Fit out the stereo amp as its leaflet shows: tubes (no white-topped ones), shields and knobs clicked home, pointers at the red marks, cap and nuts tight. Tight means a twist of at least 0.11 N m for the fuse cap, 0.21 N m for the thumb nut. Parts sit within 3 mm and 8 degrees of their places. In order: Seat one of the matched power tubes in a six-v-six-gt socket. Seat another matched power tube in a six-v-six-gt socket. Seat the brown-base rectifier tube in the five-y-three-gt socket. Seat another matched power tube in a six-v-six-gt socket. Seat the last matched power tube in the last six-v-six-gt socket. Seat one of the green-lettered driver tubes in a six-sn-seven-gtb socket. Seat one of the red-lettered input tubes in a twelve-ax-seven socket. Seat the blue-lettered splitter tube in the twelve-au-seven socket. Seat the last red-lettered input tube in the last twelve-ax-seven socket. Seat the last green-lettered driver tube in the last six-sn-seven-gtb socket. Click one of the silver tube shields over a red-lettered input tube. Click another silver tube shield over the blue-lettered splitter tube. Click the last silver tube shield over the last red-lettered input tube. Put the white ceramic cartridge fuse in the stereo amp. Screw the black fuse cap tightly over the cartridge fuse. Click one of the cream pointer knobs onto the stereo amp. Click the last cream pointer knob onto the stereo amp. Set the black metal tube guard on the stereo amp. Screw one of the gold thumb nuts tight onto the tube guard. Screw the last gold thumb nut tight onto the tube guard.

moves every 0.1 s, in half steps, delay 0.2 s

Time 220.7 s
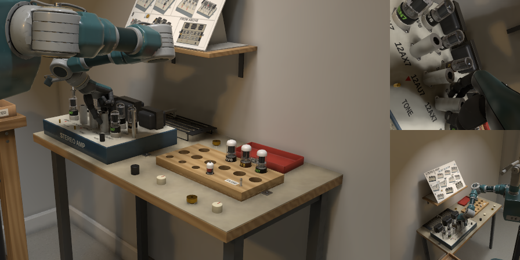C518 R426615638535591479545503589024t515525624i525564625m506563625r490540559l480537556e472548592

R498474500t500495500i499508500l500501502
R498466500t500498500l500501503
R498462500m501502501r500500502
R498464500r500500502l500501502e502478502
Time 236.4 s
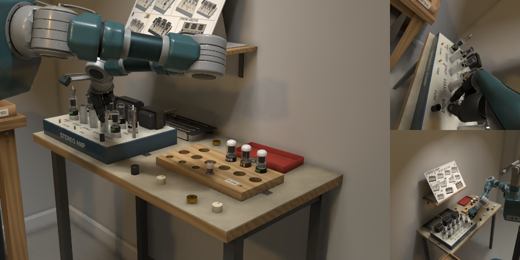C518 R428607613512598515461491592000t514540625i516557626m506544566r490541559l479538554e504549543

R498520498
R496514498
R496508500
hold
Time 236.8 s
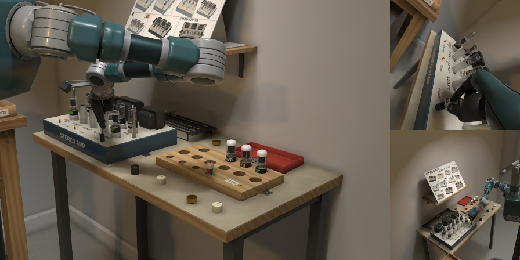C518 R428612613512598514461491592000t514540625i516557626m506544566r490541559l479538554e504552543

R498502500
hold
R498502498
hold
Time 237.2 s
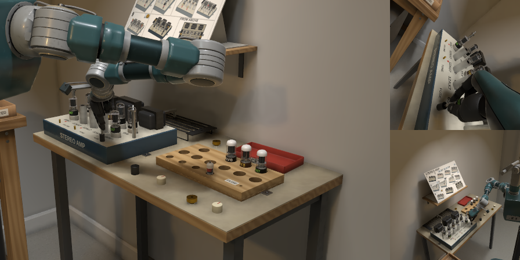C518 R428613613512598515461491592000t514540625i516557626m506544566r490541559l479538554e503552543

R498502500
R498502500
R496504500
hold
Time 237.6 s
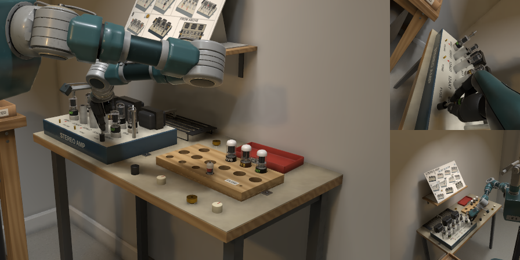C518 R428613613512598515461491592000t514540625i516557626m506544566r490541559l479538554e503553543

hold
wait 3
R498500498
R498500496
hold
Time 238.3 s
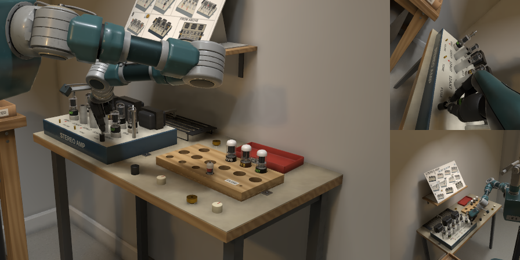C518 R428613613512598515461491592000t514540625i516557626m506544566r490541559l479538554e503553543

hold
hold
R496506500
R496512500
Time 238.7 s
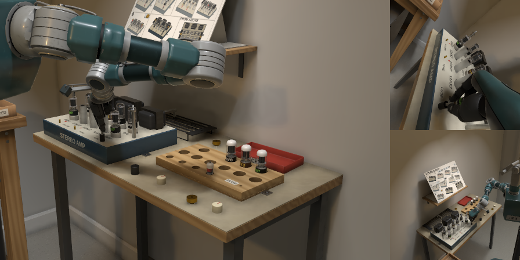C518 R428614613512598515461491592000t514540625i516557626m506544566r490541559l479538554e503553543

R498514498
R498512498
hold
hold
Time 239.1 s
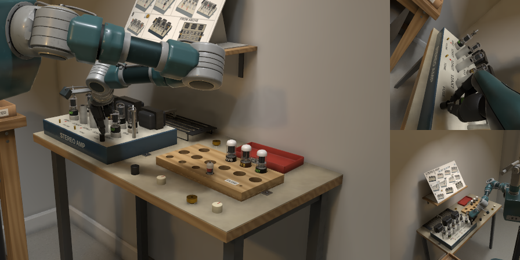C518 R428615613512598514461491592000t514540625i516557626m506544566r490541559l479538554e503554543

hold
Rt501504499i501496499
Rt501500500i500499500
Rt500499500i500501500
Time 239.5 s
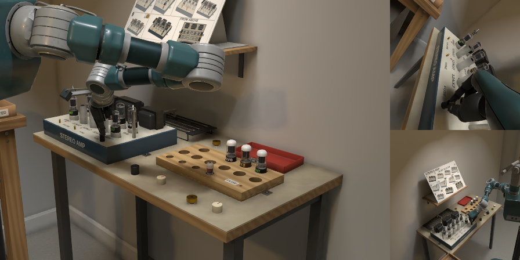C518 R428616613512598515461491592000t515541625i516557626m506544566r490541559l479538554e503555542

R498500500t500498500i500501500
Rt500498500i500502500
Rt500497500i500503500
Rt500491499i499508499m500500502r500500502l500500502
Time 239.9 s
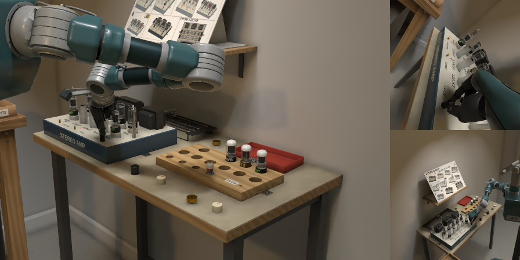C518 R428617612512598515461491592000t515539625i516558626m506544566r490541559l479538554e503555542

Ri499506499m500498504r500500503l500500503
Rt500494500i499503500m500499504r500500504
Rm500499504r500501503
Ri500499500r500500502l500500502
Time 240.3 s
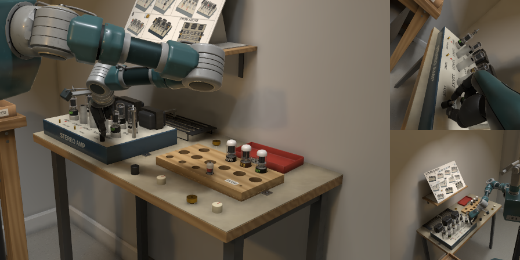C518 R428617613512598515461491592008t515531624i515564625m506543568r490541561l479538556e503555542

Rm500500502r500500502
Rm500501502
Rr500500502l500501501
Rr500499501
Rt500504499i500497499
Rt501508498i501492498m500500498r500500498l501501499
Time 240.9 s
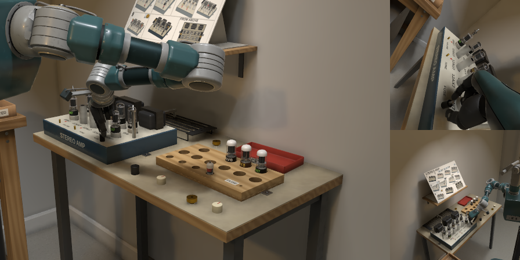C518 R428617613512598515461491592010t515529625i515564626m506543574r490541566l478539559e503555542

Rt500503499i500498499m500500501r500500501l501500500
Rt501504499i501496499m500500499r500500499l500500499
R496490500t500503499i500497499m500500497r500500497l500500497
R496476500r500500497
R496468500t500502500m500500497r500500497
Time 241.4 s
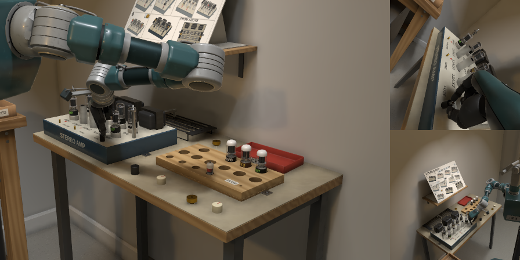C518 R428617613512598515461491592002t515534623i516560624m507543573r490540565l479539559e503555542

R498468498m500500497r500500497l501501498
R498476498t500495502i499506502m500500505r500500504l500500504
Ri499505502m500500502r500500503l500500502
Ri499504502m500500502r500499503
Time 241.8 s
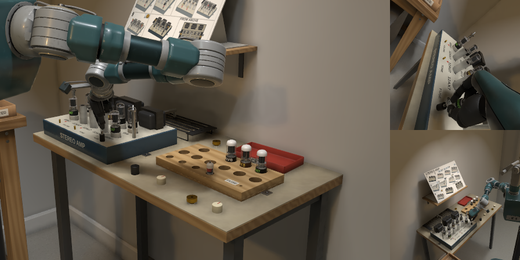C518 R428611613512598515461491592000t515537623i516556623m507543569r490540561l479540555e503552543

Rm499500502r500500502l500500501
hold
Rt500498500i500502500
Rt499489502i500510502m500501509
Rt499476502i501525502m499512532
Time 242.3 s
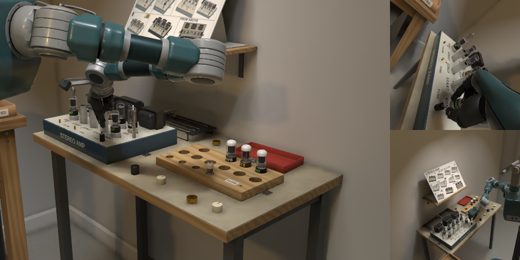C518 R428610612512598515461491592005t515532624i515562626m506543574r490540566l478540559e504552543

Rt500464499i504532500m498539547
Rt501470498i506526498m500560538l501500501
Ri506517497
Rt500491498i505510498m502524502
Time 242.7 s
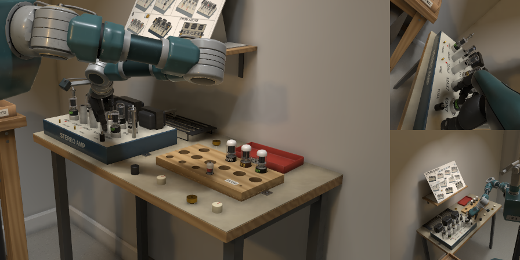C518 R428610612512598515461491592063t515502626i518592627m504568618r490540566l478540559e504552543

Ri503506498m501508499
Rt500497499
hold
R500486500500498502500t500506501i500496500m500494500
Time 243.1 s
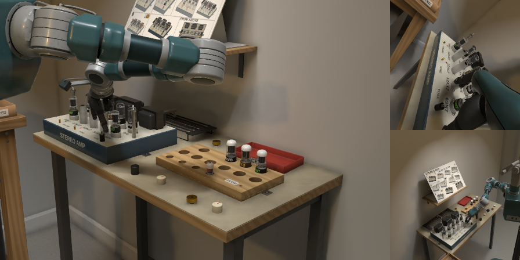C518 R428610612512598515461491592096t515489623i524603625m506605626r490540566l479540560e504552543

R502464498498492504500t500512501i500491500m500488500e509466485
R506460495495484508500t500515501m500488500e514450471
R513474489491476511500t500512500i500495498m500488500
R524494480489470511500t500512500i500493499m500488500
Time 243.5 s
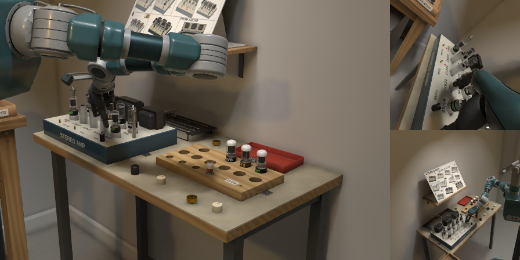C518 R428605612510599514457492590083t515498624i523594627m506597625r490540566l479540560e504548541

R533510467491466509500t500513500i500489500m500488500
R546524452494470503500t500512500i500488500m500488500
R559534441501476494500t500509500i500488500m500490500
R566542433505482486500t500502500i500495500m500495500
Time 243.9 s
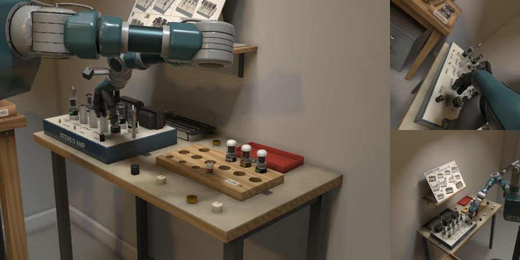C518 R433604608501600508441494580059t515511625i524586626m506584625r490540566l479540560e507540530

R564548429510488481500t500502500i500495500m500497500
R554548428512494477500i500498500r500500499l500500499
R542546427516502473500t500506499i500496499m500496499r500500497l500500497
R527544440516504475500t500501500i500499500m500499500r499500500l500499500
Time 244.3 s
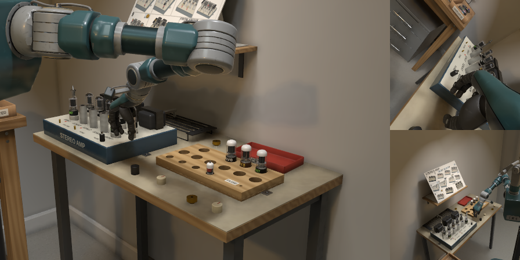C518 R449614593510599514430497571041t515519625i524574626m506574625r490540566l479540560e506538509

R513544461511504483500m500501500r500500501
R504536482505502490500l500500502
R499518494
hold
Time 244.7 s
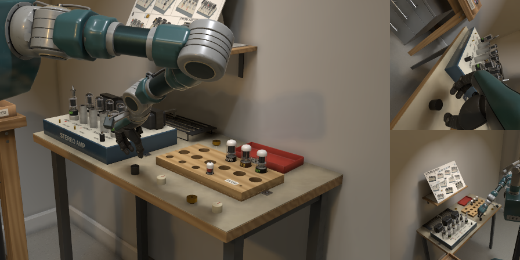C518 R456624582524594523432500573037t515521624i524573625m506573625r490540566l479539559e502537496

hold
R498520498502492500500
R498538500502484500500
R496544500500486500500
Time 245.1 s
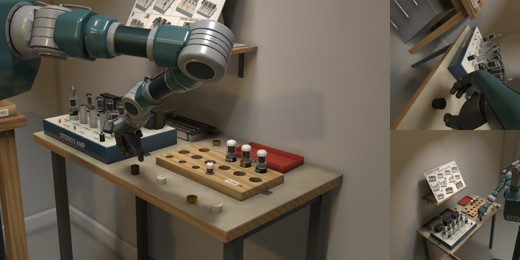C518 R456625582525594523431500573038t515521624i524573625m506574625r490540566l479539560e503538496

R496536500
R496522498
hold
R498500500
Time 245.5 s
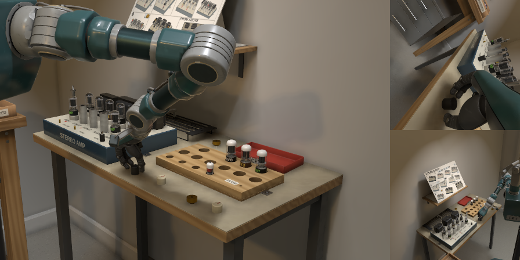C518 R455634582523594526426500567038t515521624i524573625m506574625r490540566l479539560e504540501

hold
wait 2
Rt500506500i500495500m500495500
hold
Rt500505500i500494500m500495500
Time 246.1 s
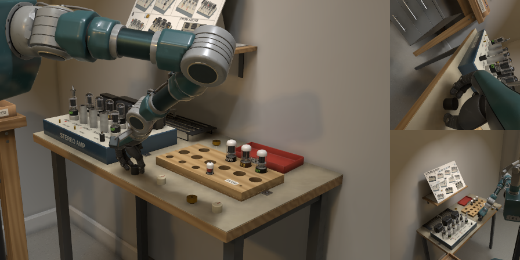C518 R455634582523594526426500567038t515521624i524573625m506574625r490540566l479539560e504541501

Rt500505500i500494500m500495500
Rt500504500i500494500m500495500
Rt500504500i500494500m500495500
Rt500499500i500499500m500495500
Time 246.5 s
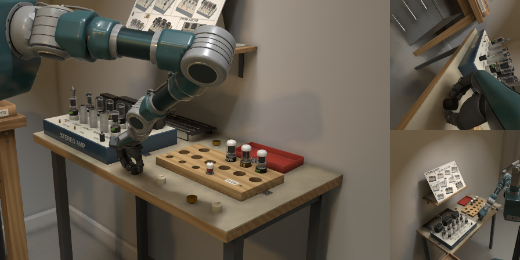C518 R455634582523594526426500567025t515527625i524566626m506567625r490540566l479539560e504541501

Rm500498500
Rt501510498i499495499m500498499r500500499l500500499
Rt502518495i499491497m500495497r500500497l500500497
Rt501514496i499493498m500496498l501500497
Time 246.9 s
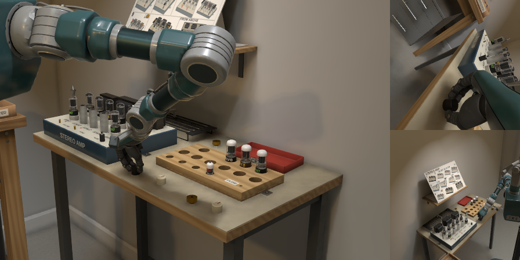C518 R455634582523594526426500567022t515526625i524563626m506563626r490540566l479539560e504541501

Rt501514496i499492497m500494497r500500497
Rt502514496i499491497r500500497l501501498
Rr500500497l501500498
Rt502515496r500500497l500500498
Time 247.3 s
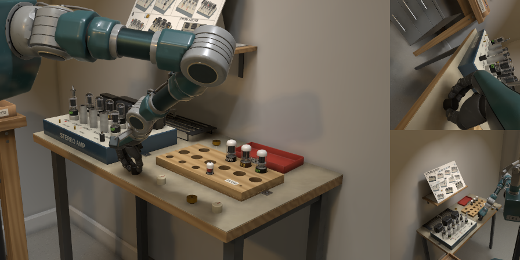C518 R455634582523594526426500567018t514530624i524562626m506563625r490540563l479539557e504541501

Rr500500497l500500498
hold
Rt503515496l501498500
hold
hold
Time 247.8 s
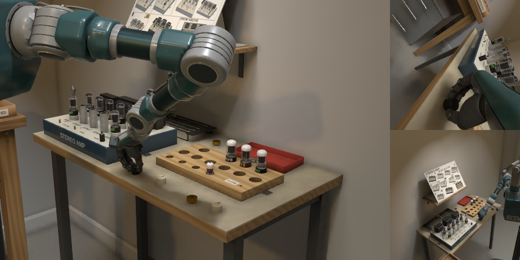C518 R455634582523594526426500567018t514530624i525561625m506563625r491540559l479540554e504541501

hold
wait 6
R496472502
R491444507500498500500
R478428526498494502500
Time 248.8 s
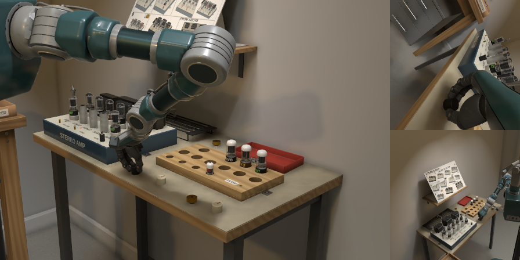C518 R455634582523594526426500567018t514530624i525561625m506563625r491540559l479538554e504541501

R462426545496488504500
R449432560494484505500e519494564
R442442567494484505500e520492592
R436448571496484504500e517492606
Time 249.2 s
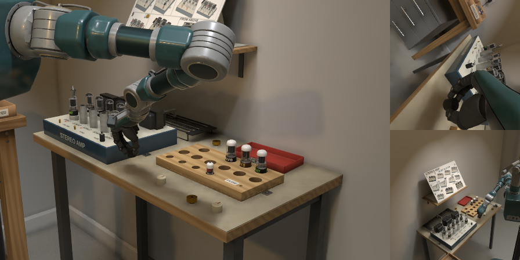C518 R451620587520595525423500563018t515530624i525561625m506563625r491540559l479538554e504538501

R434454571496484504500e511488611
R434460571496484504500
R436470567496484504500
R452498548498488504500
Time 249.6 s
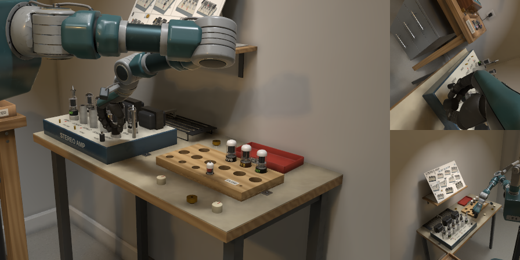C518 R439609602515596523415500553018t515530624i525561625m506563625r491540559l479538554e508536524

R470520528500494502500
R487520509
hold
hold
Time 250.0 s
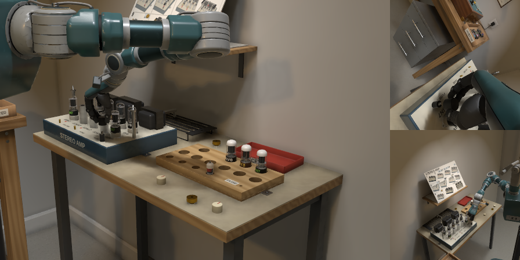C518 R428608613511597521411500546018t515530624i525561625m506563625r491540559l479538554e506536543

hold
R496514500502500498500
R494526498504500496500
R494528496
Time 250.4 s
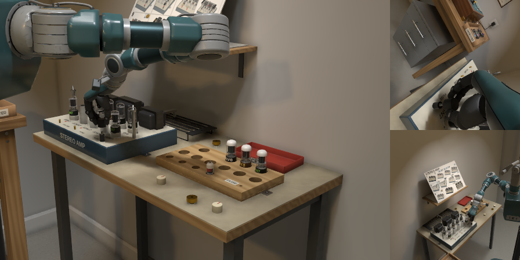C518 R428609613511597522411500546018t515530624i525561625m506563625r491540559l479538554e505537543

R496520498
R498514500
R496508500
R496504500
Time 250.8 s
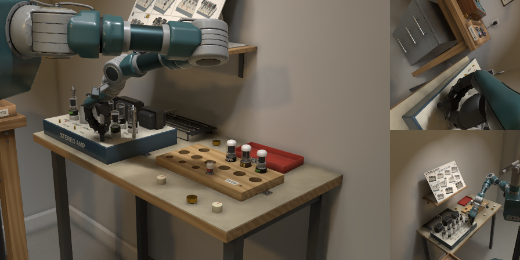C518 R428614613512596524411500546018t515530624i525561625m506563625r491540559l479538554e505541544

R498502500
R498502498
hold
R496504498
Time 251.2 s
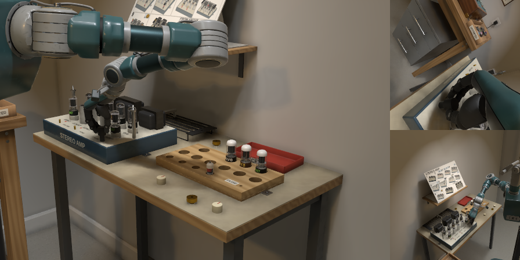C518 R428615613512596524411500546018t515530624i525561625m506563625r491540559l479538554e505541544

hold
R498502500
R498502498
hold
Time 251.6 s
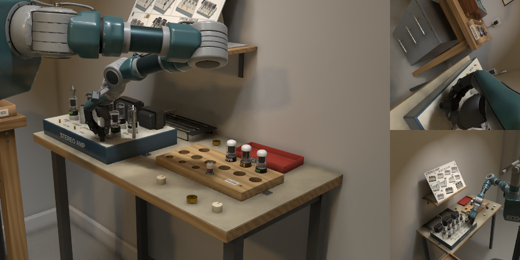C518 R428616613512596524411500546018t514530624i525562625m506563625r491540559l479538554e505542544

hold
R498504496508490495500t501507498i499496499m500497499
R501506494515482491500t501500500i500499500m500499500
R501506494515486493500t500499500i500501500m500501500
R502506494510494495500t500498500i500501500m500501500
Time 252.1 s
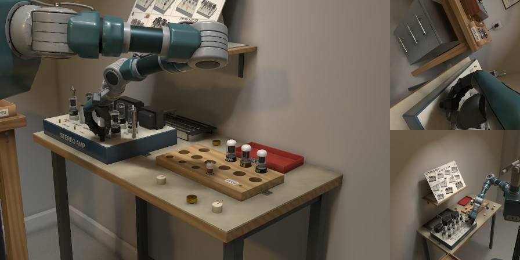C518 R428616613512596527410500543018t514530624i525562625m506563625r491540559l479538554e505542543

R513504491i500501500m500501500
R523502492
R529502511i499498499m500498499
R529504533i498494498m500494498
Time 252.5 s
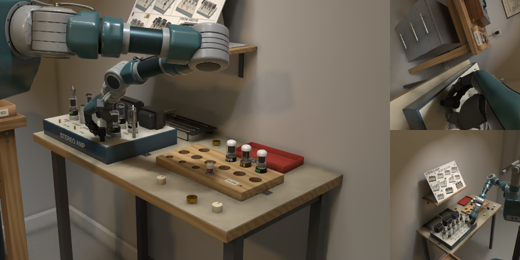C518 R429616612513593535407499537026t514528624i526568627m506569626r491540559l479538554e506543540

R514504545i497489497m500493497e495486536
R490502541i497484497m500497499
R466498519i498489498
R454496494i500501500m500501501r500500502l500500502
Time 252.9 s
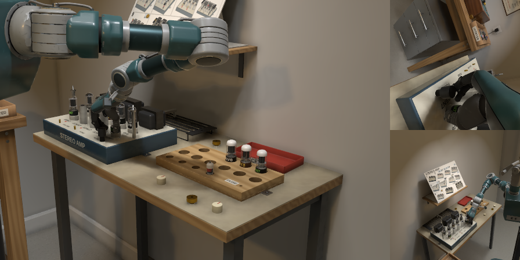C518 R433617619514593534407500537023t514527624i525565625m506564624r491540559l479538554e505540543

R452498452i500505501r500499503
R459500420r499501504l500501504
R481500420t505503500r499501504
R503496444t508510499r500501503
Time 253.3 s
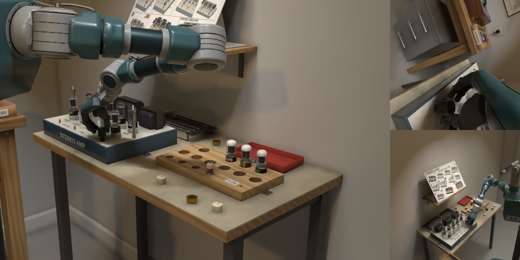C518 R425617615515593535407501537029t508521625i524564625m506565625r491539561l479538556e504544546

R528500478t502503499r500500502l500500501
R540502507t500501500m500501500r500500502l500500501
R542502548
R537500579e496466548
